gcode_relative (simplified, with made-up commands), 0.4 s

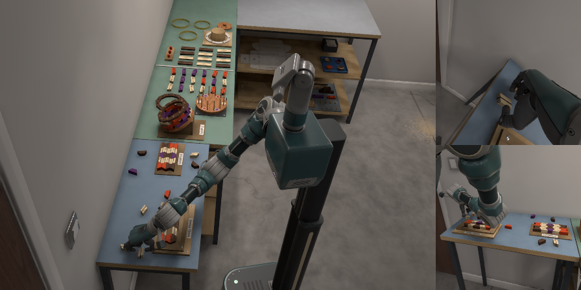R 595 58 25, 2 -1 -100, 99 -16 2, 19, tips 16 23 106, 17 70 108, 6 43 74, -10 41 66, -21 39 60. Base. Camera 570 1023 1433, -18 -72 -67, -98 20 5

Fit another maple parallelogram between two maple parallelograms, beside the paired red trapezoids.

G91 G1 X-0.3 Y-1.3 Z-12.7 A0.0 B-0.1 C0.5 S11.9
M100 (thumb) 0.9 4.5 -0.1
M100 (index) 0.7 -6.3 0.0
